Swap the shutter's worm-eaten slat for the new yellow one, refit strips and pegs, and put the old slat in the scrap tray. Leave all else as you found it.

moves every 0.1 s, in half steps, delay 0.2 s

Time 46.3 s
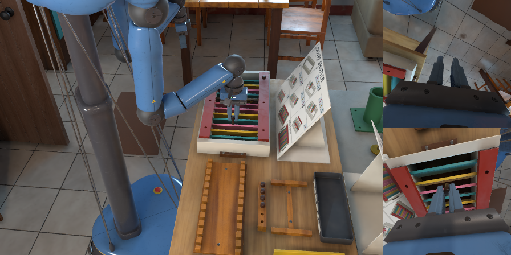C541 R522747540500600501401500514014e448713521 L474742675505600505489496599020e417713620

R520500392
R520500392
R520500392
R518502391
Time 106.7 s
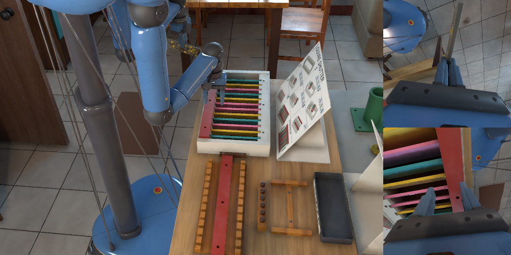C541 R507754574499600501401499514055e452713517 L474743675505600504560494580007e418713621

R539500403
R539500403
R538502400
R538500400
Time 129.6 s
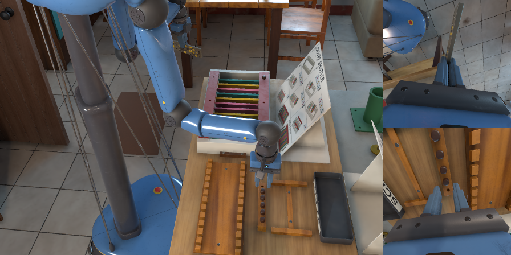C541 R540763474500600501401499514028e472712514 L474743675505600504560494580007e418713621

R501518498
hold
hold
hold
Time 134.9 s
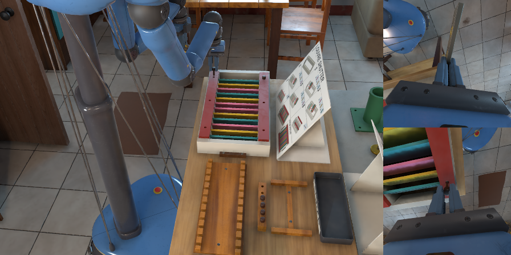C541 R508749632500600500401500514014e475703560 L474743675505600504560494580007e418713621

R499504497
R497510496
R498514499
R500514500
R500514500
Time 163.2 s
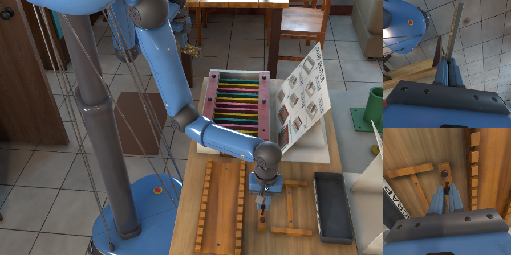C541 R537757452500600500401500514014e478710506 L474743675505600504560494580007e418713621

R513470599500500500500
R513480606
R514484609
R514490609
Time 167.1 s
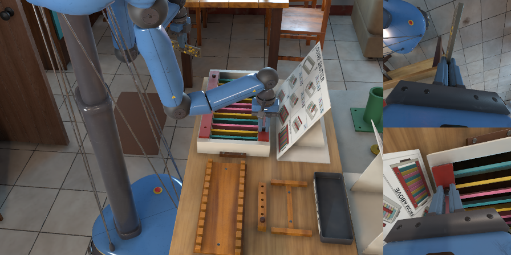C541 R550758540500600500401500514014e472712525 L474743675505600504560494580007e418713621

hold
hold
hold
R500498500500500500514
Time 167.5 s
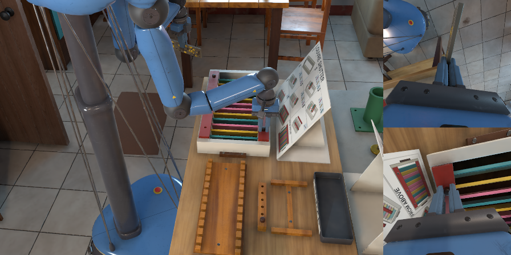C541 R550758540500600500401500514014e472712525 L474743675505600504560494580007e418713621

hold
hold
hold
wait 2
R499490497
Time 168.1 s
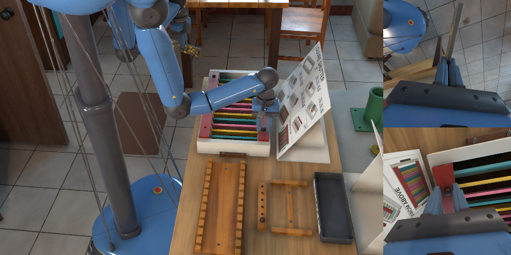C541 R550758540500600500401500514028e472712525 L474743675505600504560494580007e418713621

R499472497
R498466476
R491474438
R485486409
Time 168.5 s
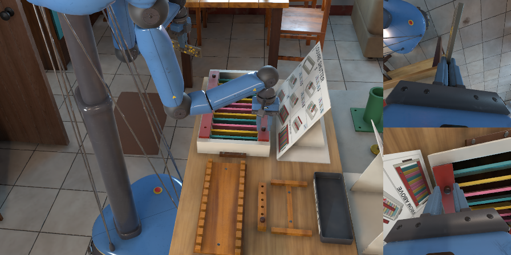C541 R550754539500600500401500514028e472712525 L474743675505600504560494580007e418713621

R485494397
R485498393
R487500394
R486500395
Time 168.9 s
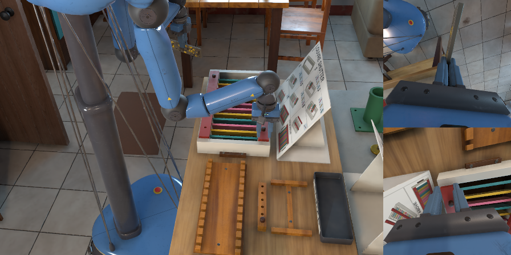C541 R547751519500600500401500514028e469713522 L474743675505600504560494580007e418713621

R484500394
R485502393
R486504391
R487506394
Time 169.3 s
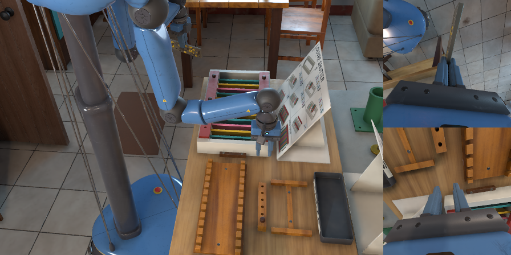C541 R543751496500600501401500514028e470713519 L474743675505600504560494580007e418713621

R487510394
R487516394
R486520395
R486526398
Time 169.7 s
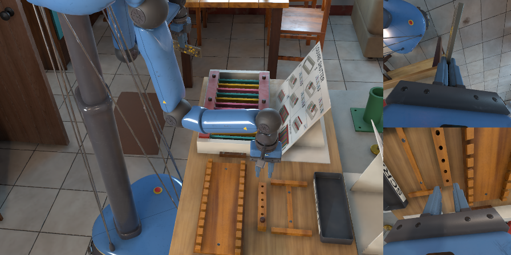C541 R540753472500600501401500514028e474711512 L474743675505600504560494580007e418713621

R488530399
R488532415
R491536442
R495536468
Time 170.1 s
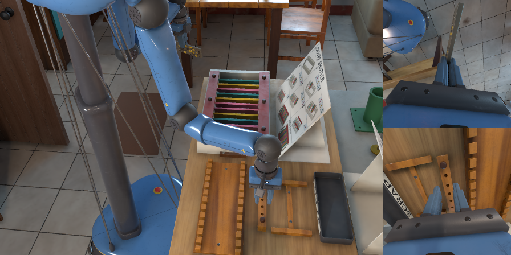C541 R537759450500600500401500514028e479709503 L474743675505600504560494580007e418713621

R499534486
R500524496
R500510500
hold
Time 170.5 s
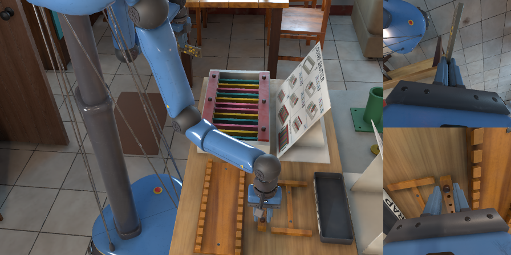C541 R536767444500600500401500514028e480708501 L474743675505600504560494580007e418713621

hold
R500500500500500500472
hold
hold
hold
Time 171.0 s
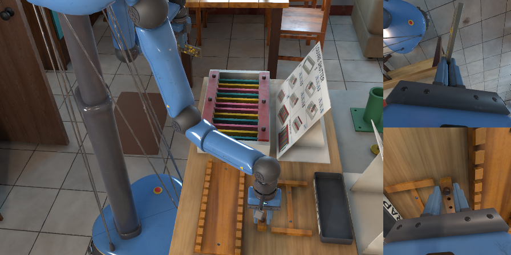C541 R536767444500600500401500514028e480708501 L474743675505600504560494580007e418713621

hold
hold
R500498500
R502494501
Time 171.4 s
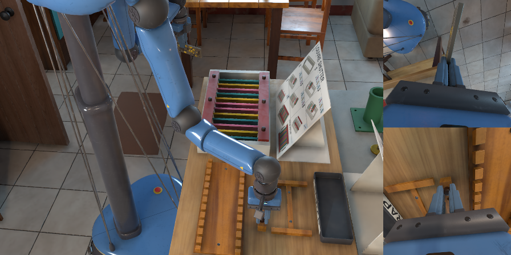C541 R536767444500600500401500514014e480708501 L474743675505600504560494580007e418713621

R502488501
R500480500
R500472500
R500466500
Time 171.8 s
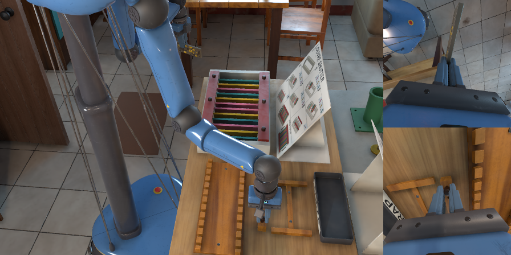C541 R536765444500600500401500514014e480708501 L474743675505600504560494580007e418713621

R498462503
R496458523
R494458547
R491464573
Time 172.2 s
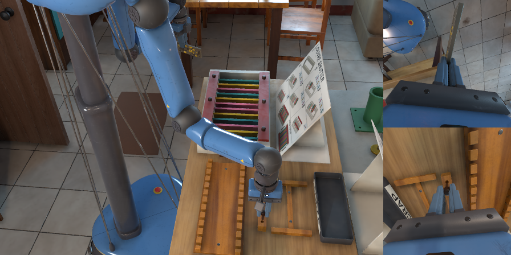C541 R536756446500600500401500514014e479709502 L474743675505600504560494580007e418713621

R490472591
R488480599
R489484602
R488488603
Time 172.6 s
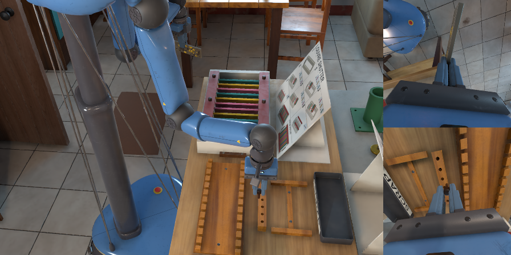C541 R534750465500600499401500514014e472712512 L474743675505600504560494580007e418713621

R488494603
R488498603
R488498603
R486500602
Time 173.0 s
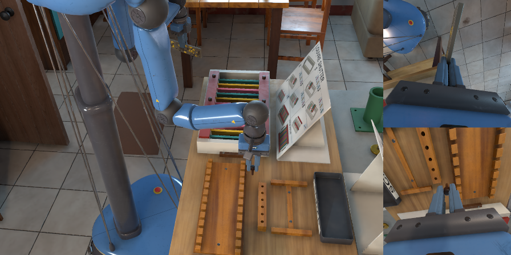C541 R531748487500600499401500514014e463713521 L474743675505600504560494580007e418713621

R481502602
R473502600
R464502597
R451500592
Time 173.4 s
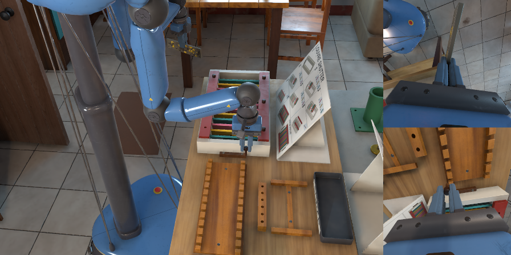C541 R527748510500600499401500514014e452713524 L474743675505600504560494580007e418713621

R440500586
R430502575
R423502567
R419500562
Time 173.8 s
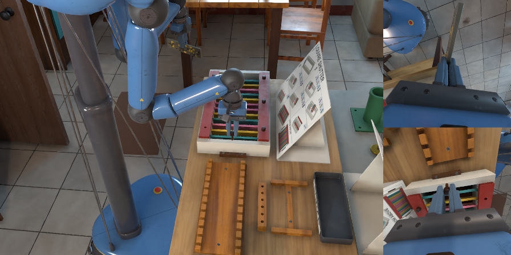C541 R515747528500600499401501514014e438711520 L474743675505600504560494580007e418713621

R423500560
R441504552
R461506545
R476506539
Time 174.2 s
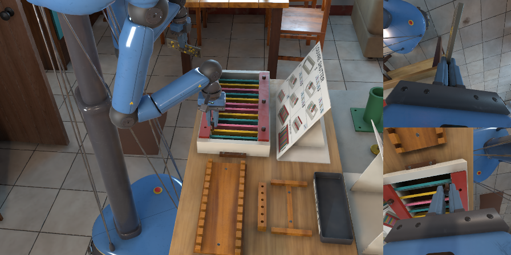C541 R499748541501600499401501514014e429707508 L474743675505600504560494580007e418713621

R486506533
R494504519
hold
hold
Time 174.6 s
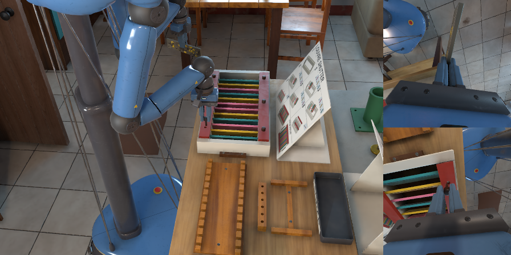C541 R496749548500600500401500514014e431707504 L474743675505600504560494580007e418713621

hold
R497508501
R496514500
R498514499
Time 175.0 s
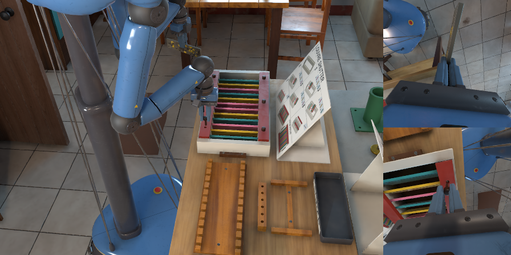C541 R495749548500600500401500514014e431707503 L474743675505600504560494580007e418713621

R500512500
R500514500
R500518500
R500522500
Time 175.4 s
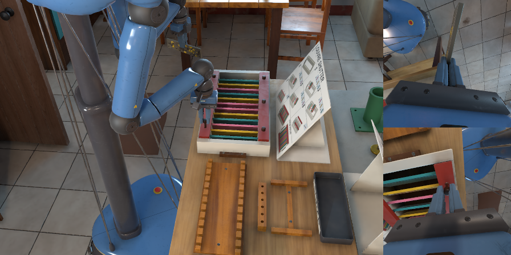C541 R495753548500600500401500514014e430706503 L474743675505600504560494580007e418713621

R498524499
R498524499
R498524499
R498520499
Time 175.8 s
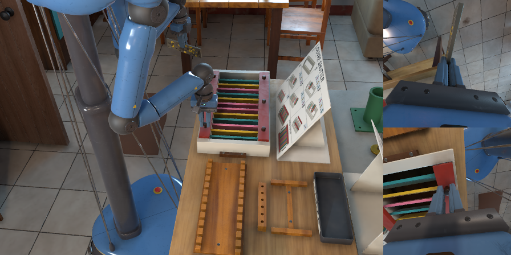C541 R495757548501600500401501514014e430706502 L474743675505600504560494580007e418713621

R498514499
R498512499
hold
R498504499
R498498499
hold
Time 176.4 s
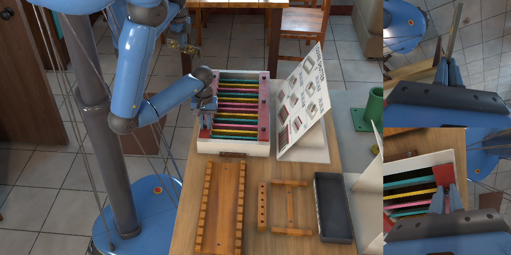C541 R495758548501600500401501514014e429706502 L474743675505600504560494580007e418713621

hold
hold
R500498500
R500500500500500500514
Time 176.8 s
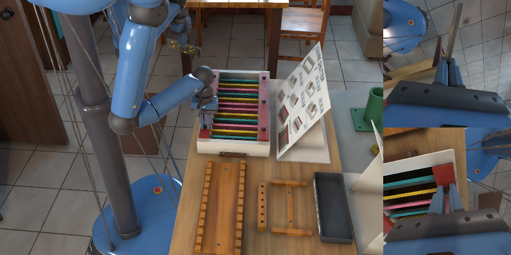C541 R495758548500600500401500514014e429706502 L474743675505600504560494580007e418713621

hold
hold
hold
R500498500
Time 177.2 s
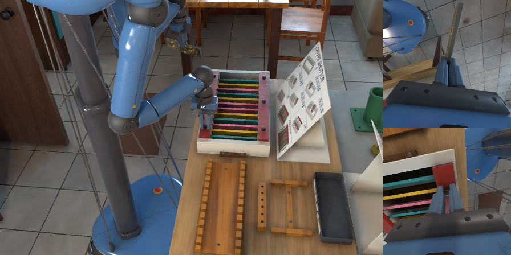C541 R495758548500600500401500514027e429706502 L474743675505600504560494580007e418713621

R500490500
R500480500500500500532
R500466500
R500454500
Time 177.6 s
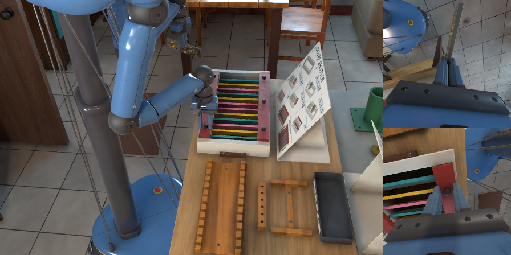C541 R495757548500600500401500514035e430706503 L474743675505600504560494580007e418713621

R500460500
R500474500
R500488500
hold
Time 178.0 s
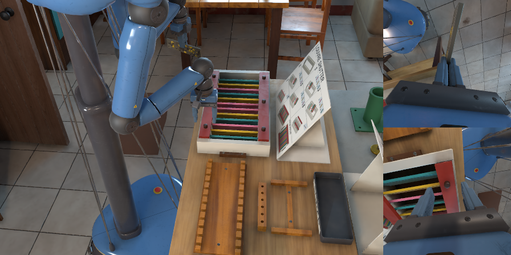C541 R495749548500600500401500514060e431707503 L474743675505600504560494580007e418713621

hold
hold
B500498495
B500494486
B499490475
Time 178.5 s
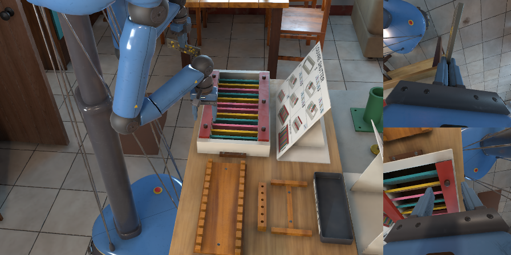C541 R495748548500600500401500514060e431707503 L474743675505600504560494580007e418713620

R502500497 B499486465
B499482457
B499478448
B498475440
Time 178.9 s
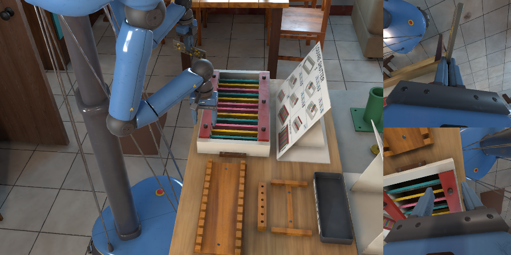C541 R495748537500600500403500523060e426707497 L485743665505600504566494575007e425713615

B498473434
B498472430
B498470426
B497469423
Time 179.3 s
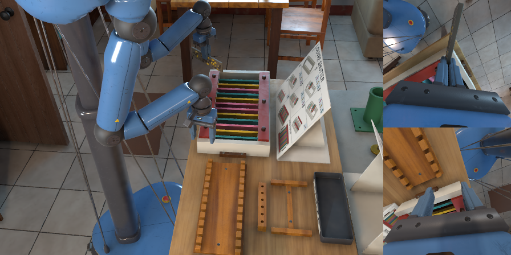C541 R491748512500600500409500541060e415707486 L506743640506600503579494561007e438713602

B497468421
B497468422
B497469424
B497470427
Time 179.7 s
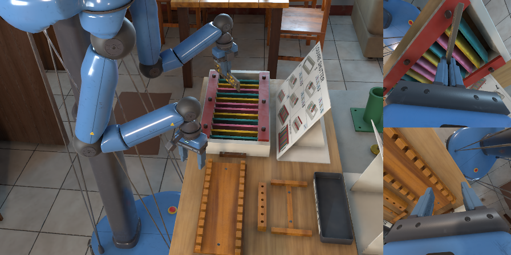C541 R479748484500600500421500562060e399707476 L524743604506600502591494540007e449713583

B498472431
B498475437
B498478444
B499480451
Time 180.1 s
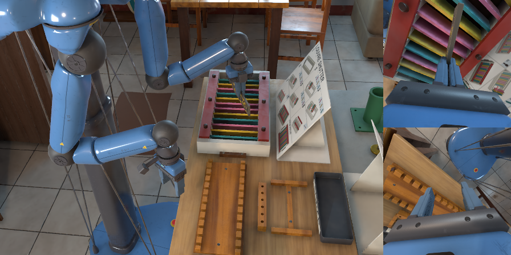C541 R463748460500600500437500577060e384707470 L532742568506600500598494519007e455713564

B500483460
B500488469
B499492479
B500496490
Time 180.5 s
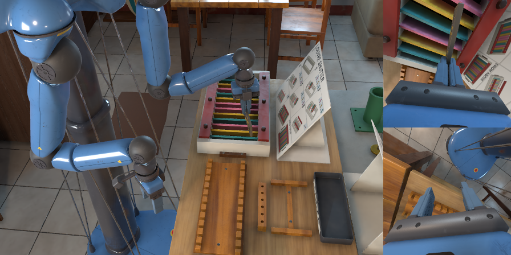C541 R450748447500600500448500585060e374707469 L534742544507600499600494505007e456713553

hold
hold
hold
hold
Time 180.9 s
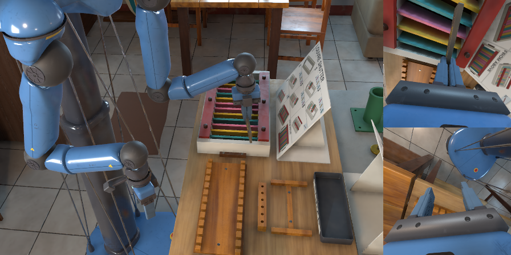C541 R447748445500600500450500587060e372707469 L534743540506600499600494502007e456713551

hold
hold
hold
hold
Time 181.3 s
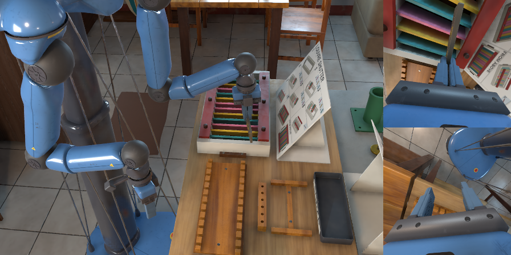C541 R447748445500600500450500587060e372707469 L534743540506600499600494502007e456713551

L501500498
L504500484499500497500
L510500466499502493500
L518502439499504490500
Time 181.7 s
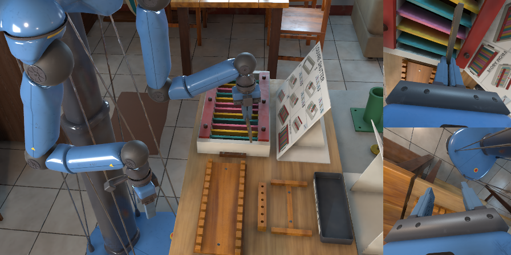C541 R447748445500600500450500587060e372707469 L534743539507600499600493502007e457713551

L525502415499504486500
L529502404500504484500
L531502400498504483500
L531502400498504483500
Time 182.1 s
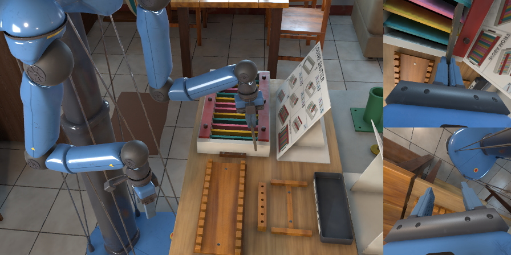C541 R447748445500600500450500587060e372707468 L538743525515599499599485500007e460713551

L530502402498504483500
L531502400498506483500
L533502401498506483500
L541502404496506482500
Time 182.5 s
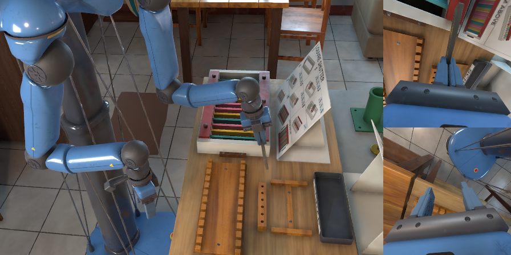C541 R447748445500600500450500587060e372707468 L545744503528596498596472497007e467713546

L549504408496506482500
L562508418499504481500
L572510426499504481500
L582512436499506481500
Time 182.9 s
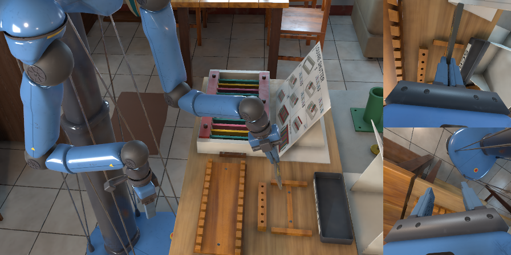C541 R447748445500600500450500587060e372707468 L554745482540592495591460493007e476711536

L591514448498506483500
L595514457496504482500
L596514465498504483500
L588516470500504484500
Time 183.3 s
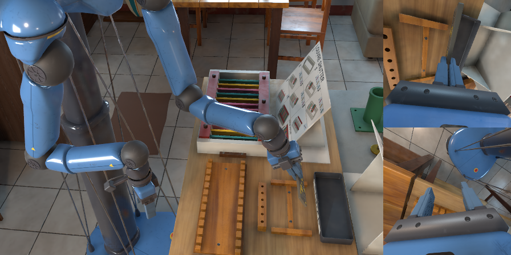C541 R447748445500600500450500587060e372707469 L573748468551586493585448490007e487706526

L578516475498504487500
L559516485
L538514494
L519508499501500498500
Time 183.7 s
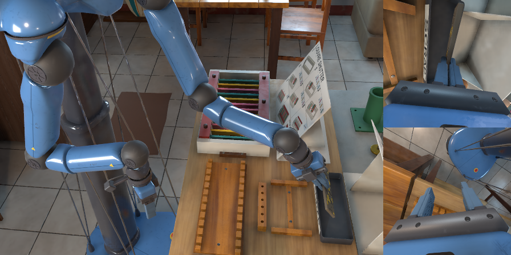C541 R447748445500600500450500587060e372707469 L591752462559580491579440489007e497700519

hold
L501500503
hold
L500502500
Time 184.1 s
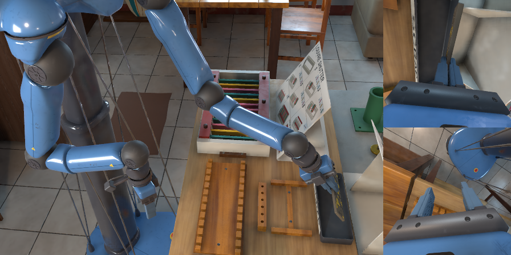C541 R447748445500600500450500587060e372707469 L594754461560580491579439489007e499698518

L500516500
L500532500
L500544500
L500546500
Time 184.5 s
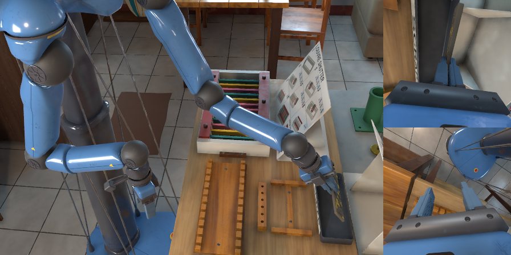C541 R447748445500600500450500587060e372707469 L594757461560580491579440488007e499698518

L498538499
L499524502
L500510500
L500502500
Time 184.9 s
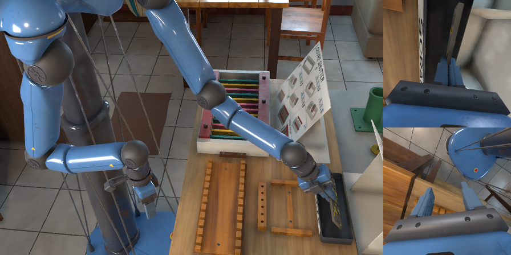C541 R447748445500600500450500587060e372707469 L594766461560580491579439488007e501696516

hold
hold
L499500502500500500517
hold
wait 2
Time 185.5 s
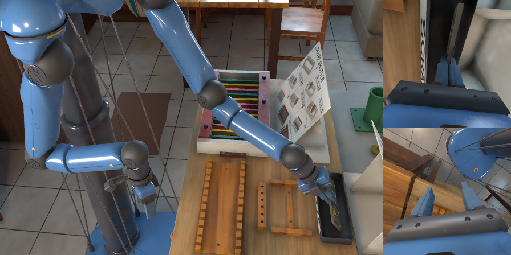C541 R447748445500600500450500587060e372707469 L594767461560580491579439488007e501696516

hold
hold
L498496499
L493492501
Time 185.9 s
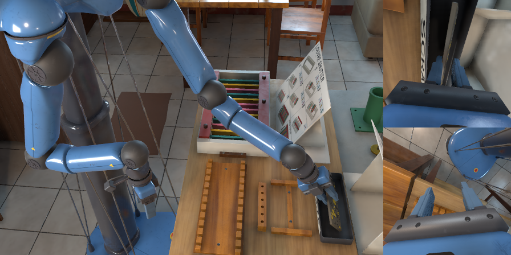C541 R447748445500600500450500587060e372707469 L594767461560580491579439489024e501696516

L487488502
L483484502
L480476503
L475466504
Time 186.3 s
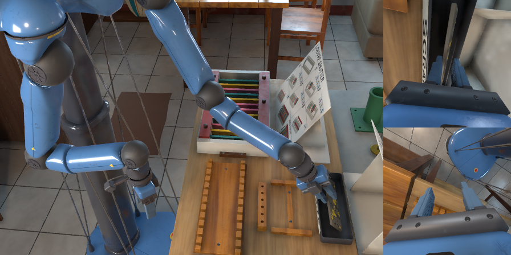C541 R447748445500600500450500587060e372707468 L592764462560580491579440489024e498698518

L470460504
L469458503
L463454504500498500540
L452452507500498500540
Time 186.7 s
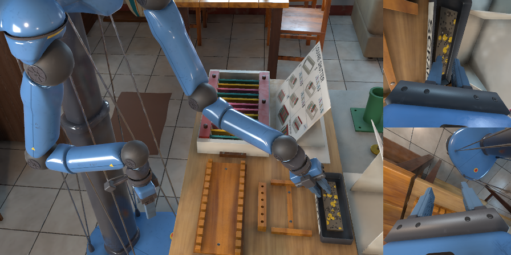C541 R447748445500600500450500587060e372707469 L586756462560580491579439488024e492703522

L442452509500500500540
L435452509500500500540
L443458507500500500540
L460472505502500501540
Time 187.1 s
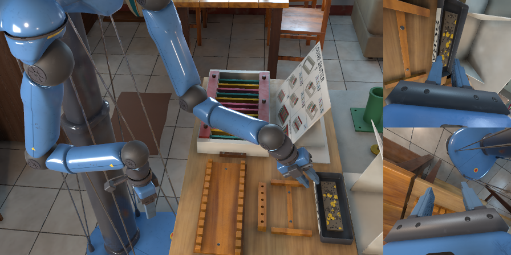C541 R447748445500600500450500587060e373707468 L573745464560579491579439489026e483707527

L477486503502500501529
hold
L500500500
hold
